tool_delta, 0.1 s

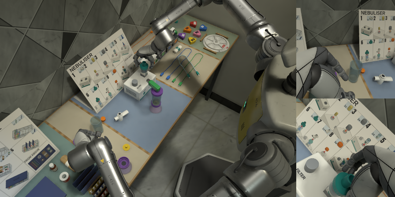R -2 927 909, 3 100 0, -95 3 32, 60, tips 12 13 134, 26 89 135, 6 89 135, -11 43 71. L -202 902 452, 43 79 44, 81 -12 -57, 14, tips 15 -29 134, 16 -73 135, 7 -47 80, -11 -43 71. Base. Camera 1915, 2 81 59, 100 -2 0

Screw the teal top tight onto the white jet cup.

R499502499499502474501t500500500i500500500m500500500r500500500 L500500500500500500499t500500500i500500500m500500500r500500500 B500500500
